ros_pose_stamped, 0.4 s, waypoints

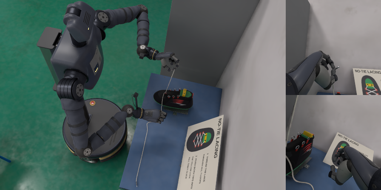R 526 -103 129, 55 23 -81, 83 -3 56, 4, tips 17 33 106, 18 61 108, 6 44 74, -10 40 66, -21 39 59. L 545 97 346, 73 -53 -42, -65 -36 -67, 0, tips 17 -37 106, 20 -52 108, 6 -45 63, -10 -43 56, -22 -42 51. Base. Camera 519 -817 1637, -8 48 -87, 97 23 4
right_pose: {position: {x: 0.5258, y: -0.1026, z: 0.1295}, orientation: {x: 0.656, y: 0.687, z: 0.286, w: 0.124}}
right_gripper: {position: 0.0043}
right_thumb: {thumb_x: 0.0173, thumb_y: 0.0328, thumb_z: 0.1064}
right_index: {index_x: 0.0183, index_y: 0.0607, index_z: 0.1084}
right_middle: {middle_x: 0.0063, middle_y: 0.0436, middle_z: 0.0740}
right_ring: {ring_x: -0.0097, ring_y: 0.0402, ring_z: 0.0659}
right_little: {little_x: -0.0215, little_y: 0.0394, little_z: 0.0591}
left_pose: {position: {x: 0.5445, y: 0.0969, z: 0.3458}, orientation: {x: -0.627, y: 0.564, z: -0.535, w: 0.055}}
left_gripper: {position: 0.0000}
left_thumb: {thumb_x: 0.0175, thumb_y: -0.0366, thumb_z: 0.1059}
left_index: {index_x: 0.0199, index_y: -0.0516, index_z: 0.1079}
left_middle: {middle_x: 0.0063, middle_y: -0.0451, middle_z: 0.0626}
left_ring: {ring_x: -0.0101, ring_y: -0.0432, ring_z: 0.0557}
left_little: {little_x: -0.0221, little_y: -0.0421, little_z: 0.0509}
base: {forward: 0.0000, left: 0.0000, turn_left: 0.000}

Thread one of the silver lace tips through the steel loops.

right_pose: {position: {x: 0.5337, y: -0.1021, z: 0.1162}, orientation: {x: 0.630, y: 0.685, z: 0.323, w: 0.171}}
right_gripper: {position: 0.0051}
right_thumb: {thumb_x: 0.0173, thumb_y: 0.0329, thumb_z: 0.1064}
right_index: {index_x: 0.0179, index_y: 0.0609, index_z: 0.1085}
right_middle: {middle_x: 0.0063, middle_y: 0.0437, middle_z: 0.0742}
right_ring: {ring_x: -0.0097, ring_y: 0.0402, ring_z: 0.0660}
right_little: {little_x: -0.0213, little_y: 0.0394, little_z: 0.0584}
left_pose: {position: {x: 0.5552, y: 0.1453, z: 0.4132}, orientation: {x: -0.619, y: 0.589, z: -0.509, w: 0.105}}
left_thumb: {thumb_x: 0.0195, thumb_y: -0.0416, thumb_z: 0.1039}
left_index: {index_x: 0.0204, index_y: -0.0467, index_z: 0.1048}
left_middle: {middle_x: 0.0064, middle_y: -0.0444, middle_z: 0.0634}
left_ring: {ring_x: -0.0102, ring_y: -0.0435, ring_z: 0.0556}
left_little: {little_x: -0.0217, little_y: -0.0421, little_z: 0.0508}
base: {forward: 0.0000, left: 0.0000, turn_left: 0.001}
